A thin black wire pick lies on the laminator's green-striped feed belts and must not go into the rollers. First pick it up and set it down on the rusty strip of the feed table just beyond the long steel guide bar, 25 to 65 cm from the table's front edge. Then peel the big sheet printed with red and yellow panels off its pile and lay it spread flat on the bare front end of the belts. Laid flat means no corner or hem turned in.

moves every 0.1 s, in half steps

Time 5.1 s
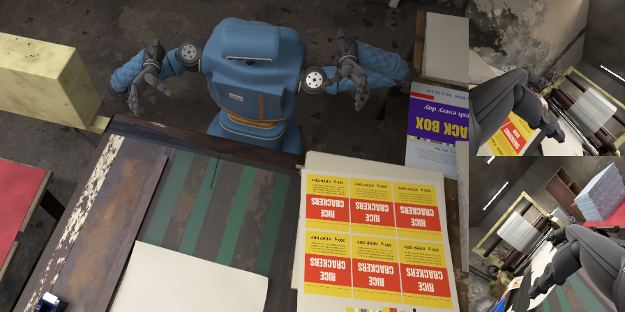C561 R437762451553505415415497447096t517487622i529606624m506607625r482607621e385820516 L584741442435504424426522564096t517513622i529394624m506393625r482393621e659789503

R501498502 L501498502
R500494504 L500494504
R501482506e508496493 L501484506e501486502
R502470508498500501500e512488493 L502470508498500501500e503472505
R502458508e514480497 L503460510e502460512
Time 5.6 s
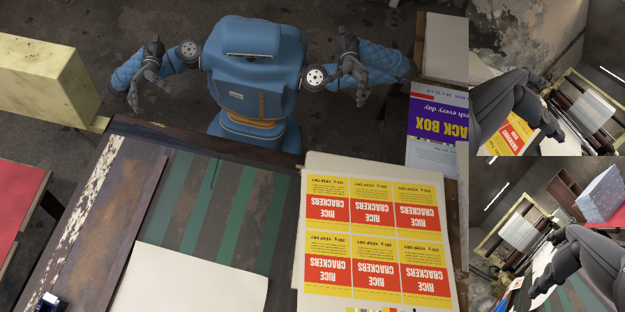C561 R437758452553505416416496446096t517487622i529606624m506607625r482607621e386818515 L584737443435503424426522564096t517513622i529394624m506393625r482393621e659786504

R500452504e516472496 L501454506e502450520
R500446504e517466493 L500448504e502442524
R502450504e516468496 L502450504e501444522
R501456502e514472501 L502454504e502448517
R500458500e515474506 L501458502e503450514
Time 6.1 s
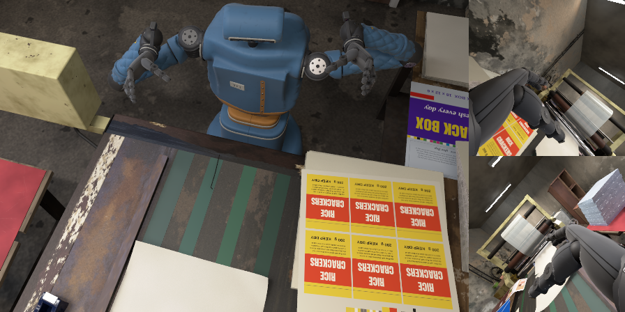C561 R437744453553505416416496446096t517487622i529606624m506607625r482607621e390809514 L584724443435504424426522564096t517513622i529394624m506393625r482393621e660771510

R499458503e515472506 L499458503e503448514
R499456503e515472506 L499456503e501448515
R501456502e514470504 L499456503e501448515
R501460502e515474506 L501460502e502452512
R499458503e515472506 L501458502e502450512
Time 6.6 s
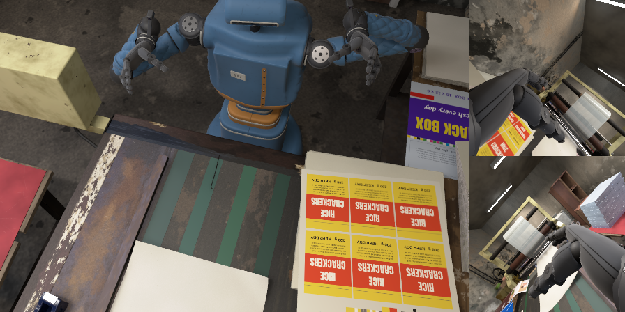C561 R437733453553505416416496446096t517487622i529606624m506607625r482607621e394800515 L584713443435504424426522564096t517513622i529394624m506393625r482393621e660757514

R500458500e515472503 L501456502e500448512
R500460500e515472503 L499458503e501450511
R500460500e515474503 L500460500e500450509
R498458501e517472502 L500458500e500448509
R498460501e519472501 L500458500e500448509
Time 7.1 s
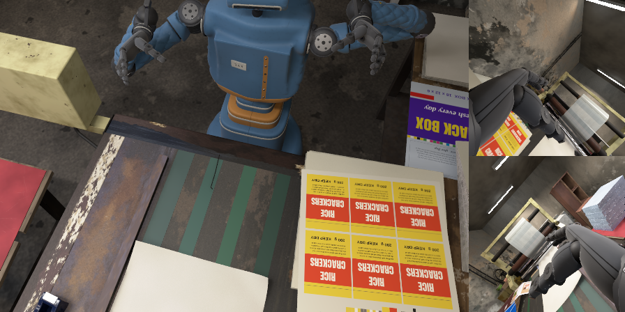C561 R437722452553505416416496447096t517487622i529606623m506607625r482607621e398791516 L584701443435503424426522564096t517513622i529394624m506393625r482393621e661743517

R500462500e520476498 L500462500e500452504
R500470500e521482500 L499470498e502458499
R499480498e520492498 L499482498e503472496
Re517502493 L500492500e502488495
R500498500502500499500 L500498500502500499500e500498496
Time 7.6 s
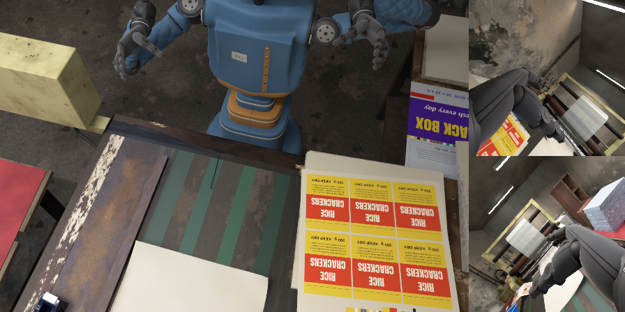C561 R437717451553505416416496446096t517487622i529606623m506607625r482607621e403788516 L584697442435504424426522564096t517513622i529394624m506393625r482393621e661735518

hold
hold
hold
hold
Rm500493500r500499500
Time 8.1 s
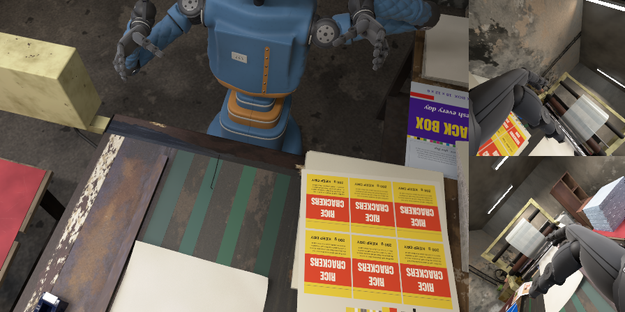C561 R437717451553505416416497446096t517487622i529606623m506607625r482607621e403787515 L584697442435504424426521564096t517513622i529394624m506393625r482393621e661735517

R499498503m500467495r502480501
Rm500445474r504449488
Ri500499500m500449458r505438458
Rm500472462r503459448
Rm500492479r500486461
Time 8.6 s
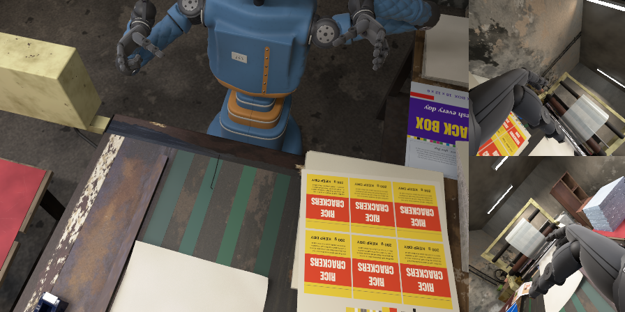C561 R437717451553505416416497446071t517487622i529605624m506544582r487540576e403787515 L584697442435504424426521564096t517513622i529394624m506393625r482393621e661735517

Rm500498492
Rm500500494r500500495
R501498502t500503501i499492502m500500496
R503508501498496505500t500508502i499487502
R508520498500490512500t500512501i499485498
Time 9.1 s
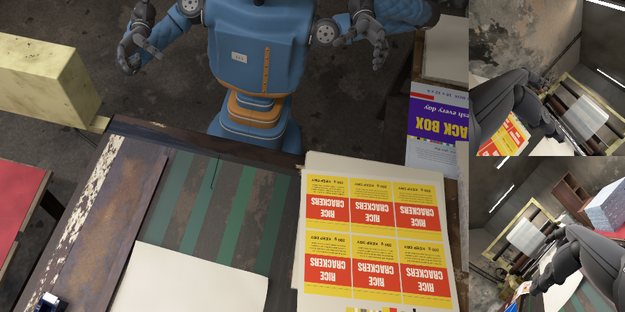C561 R438719451555507417417494445060t517492623i528594625m506544575r487540567e403788516 L584697442435504424426521564096t517513622i529394624m506393625r482393621e661735517

R511532496499484519500t500510501i499489495
R515542494499480523500t500510498i499490489
R517550493500478525500t500511491i499489486
R519550492498476526500t500512486i499489490
R519550492498476526500t500511486i499490495
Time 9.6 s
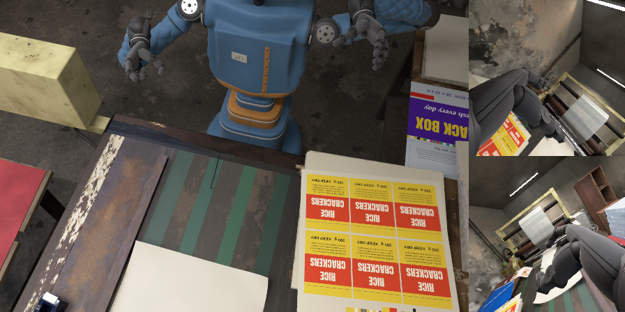C561 R443733448568520429433477429031t517512613i527575610m506544575r487540567e402798525 L584697442435504424426521564096t517513622i529394624m506393625r482393621e661735517

R519552492501476527500t500510492i499491499
R519552492501476527500t500510497i499495500
R520552491499476528500t500506499i500496500
R520552491498476526500
R520550491498476526500t500501500
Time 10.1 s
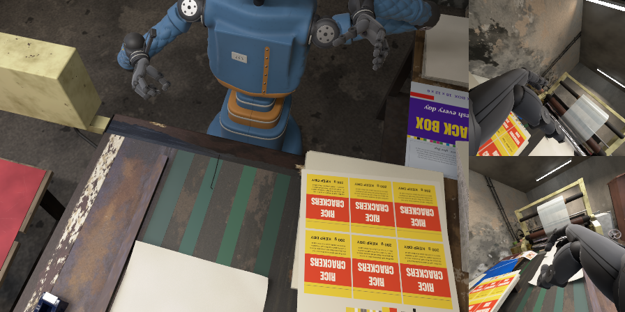C561 R448749446574539446459462417016t517522608i526567609m506544575r487540567e401803533 L584697442435504424426521564096t517513622i529394624m506393625r482393621e661735517

R520550491499476528500t500502500
R520550491501476527500t500503500
R521552493501476527500t500500499i500498499
R523550492499476528500t500503499i499495498m500500498r500500498
R522550490499476528500t500501500i500499500m500500499r500499500
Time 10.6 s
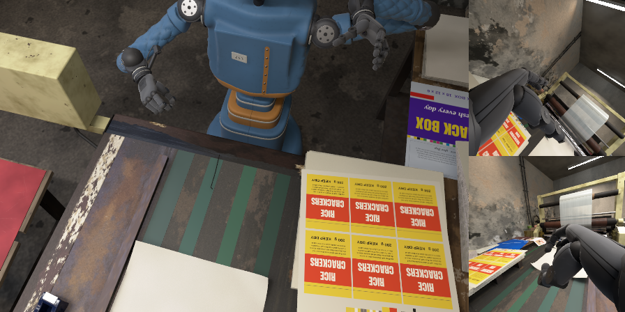C561 R454764443572558463490455411012t517525607i525563608m506544574r487540566e400802534 L584697442435504424426521564096t517513622i529394624m506393625r482393621e661735517

R522550490499476528500t500504499i500498499m500500499r500500499
R523550492499478528500t500501500i500503501m500500501r500500501
R523550492499478528500
R523552492499476528500t500499501
R523552492499476528500
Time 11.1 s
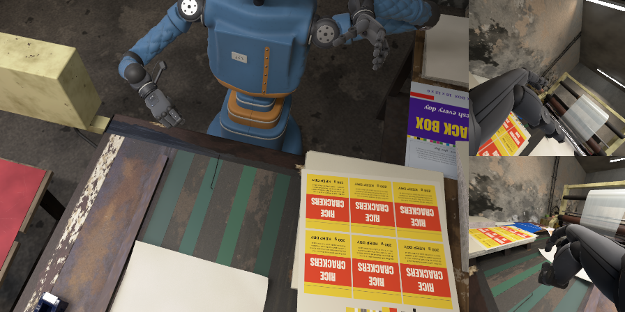C561 R460780441561576478522457413011t517527607i526566609m506544575r487540567e402802530 L584697442435504424426521564096t517513622i529394624m506393625r482393621e661735517

R523552492501476527500
R523550492501476527500
R523550492498476526500
R523550492498478526500
R525552491499478528500
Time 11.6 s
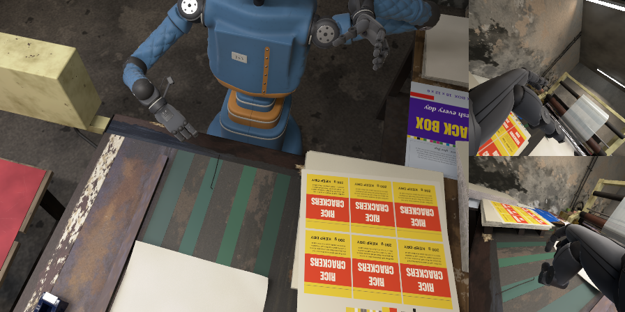C561 R466796438543590490551466421012t517527608i526566609m506544575r487540567e406801522 L584697442435504424426521564096t517513622i529394624m506393625r482393621e661735517

R525552491499476528500
R524552494499476528500
R524552494499478528500
R524552494499478528500
R526552493499476528500
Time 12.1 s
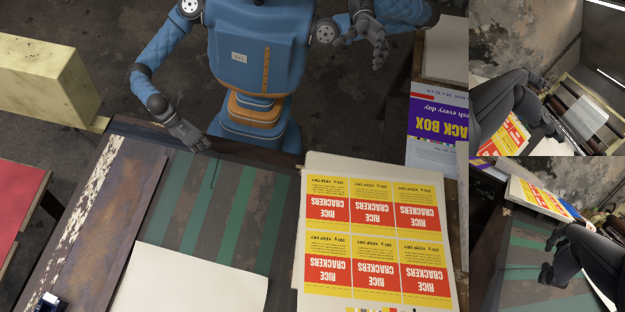C561 R472811436519598497575483436012t517527608i526566609m506544575r487540567e411800514 L584697442435504424426521564096t517513622i529394624m506393625r482393621e661735517

R527556492498476526500
R527560492500478525500
R534568488501484518500
R540572485499492510500
R534560491498496505500
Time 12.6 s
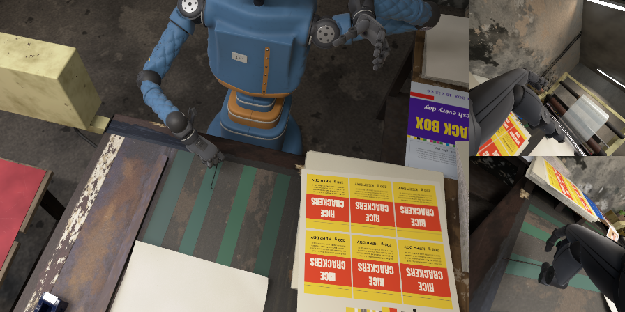C561 R481830432502600499586497448012t517527608i526566609m506544575r487540567e420802507 L584697441435504424426521564096t517513622i529394624m506393625r482393621e661735517

R522540495
R510518497
R503504501
hold
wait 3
R497494504
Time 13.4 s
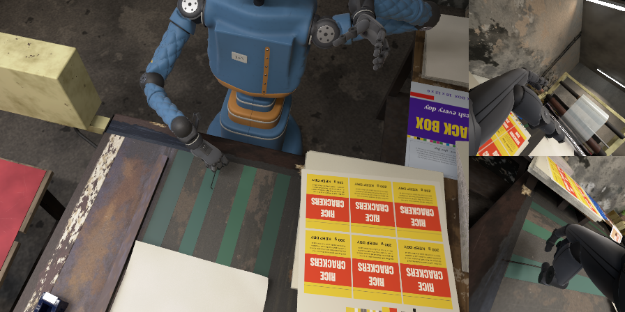C561 R483834431502600498586498449012t517527608i526566609m506544575r487540567e423805506 L584697442435504424426521564096t517513622i529394624m506393625r482393621e661735517

hold
hold
hold
R500512504
R501528506
